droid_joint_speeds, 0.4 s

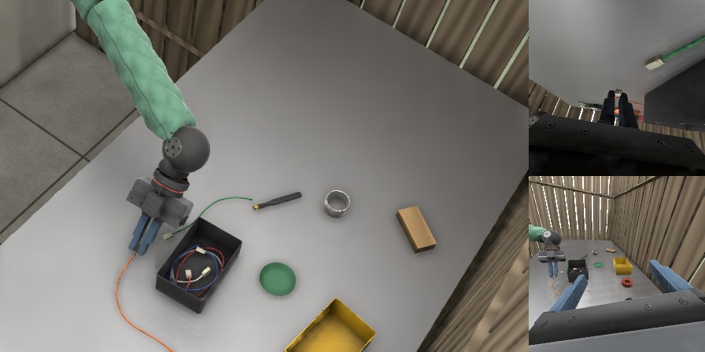R joints 23 -1 -5 86 80 -71 92, 863 20 244, 28 96 -7, 91 -24 33, 110. L joints 7 50 -24 99 91 -65 -72, 644 347 36, 10 -70 -71, 99 14 0, 9. Torso joints 916. Camera 1108 -235 1405, -23 52 -82, 79 59 16

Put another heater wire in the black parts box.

[0.00, 0.00, 0.00, 0.00, 0.00, 0.00, 0.00, 0.00, -0.16, 0.20, 0.23, 0.48, -0.13, 0.28, 0.75, 1.00, 0.000]
